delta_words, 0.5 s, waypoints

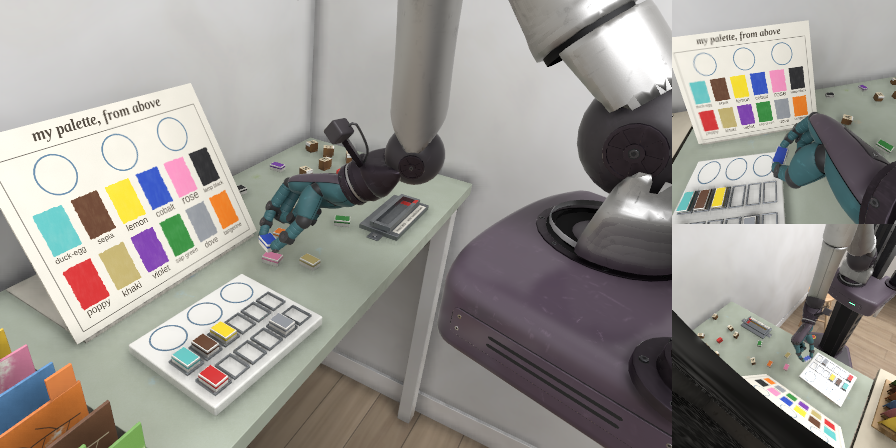R -67 395 628, -55 76 -35, -53 0 85, 13, tips 15 28 124, 15 67 125, 7 44 63, -10 42 57, -22 42 52. Base. Camera 496, 3 50 86, 100 -6 0

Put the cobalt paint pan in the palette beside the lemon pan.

R left 32 down 49 near 90 ccw 22 close 13t501517495i503483495m500500501r501499501l501500500 B500499500
